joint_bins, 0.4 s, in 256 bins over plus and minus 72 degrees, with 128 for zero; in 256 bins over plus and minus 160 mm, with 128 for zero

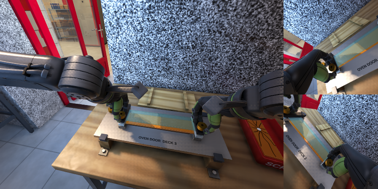R joints 139 50 -113 134 88 -64 67, 375 -129 134, 0 -1 -100, 95 31 0, 28, tips 14 25 124, 25 69 125, 5 67 125, -10 42 57, -22 41 51. L joints 130 48 -103 135 85 -81 87, 373 141 132, -1 0 -100, -100 -1 1, 29, tips 15 -25 125, 24 -68 126, 6 -69 125, -10 -40 66, -22 -39 59. Torso joints 295. Base. Camera 107 16 429, 79 15 -59, 18 -98 0

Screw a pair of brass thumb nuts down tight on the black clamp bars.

102 141 148 112 164 137 28 73 128 128 128 128 128 128 128 129 128 128 127 130 128 127 130 134 100 119 114 147 103 194 76 128 128 128 128 128 128 128 128 128 128 128 128 129 128 129 128 128 128 128
